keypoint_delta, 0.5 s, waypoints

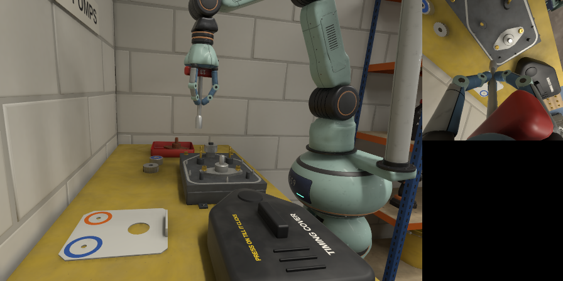R -32 28 687, -1 100 0, 59 1 -81, 6, tips 0 -10 145, 10 6 145, -10 6 145. Base. Camera 1161, 1 21 98, 100 -5 0

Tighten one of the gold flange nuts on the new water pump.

R618529527503499494502499505t500516490i480489485m520488485 B500500500
